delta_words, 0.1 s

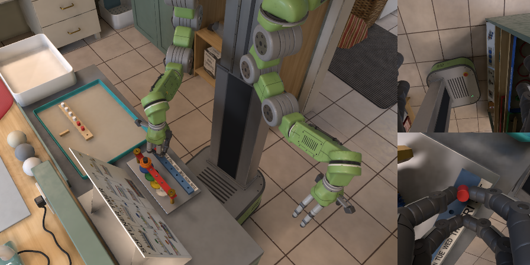R -121 1092 805, 0 100 0, 39 0 92, 8, tips 18 -12 146, 18 12 146, -18 4 146, -18 -7 146. L 401 1010 527, 0 100 0, -86 0 -51, 126, tips 18 74 147, 18 -74 147, -18 -74 147, -18 74 147. Base. Camera 1135, 2 77 63, 100 -2 0

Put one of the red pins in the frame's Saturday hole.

R down 1 tipaway 0 close 8t500503499i500495498m500495498r500505498 L right 0 tipaway 0
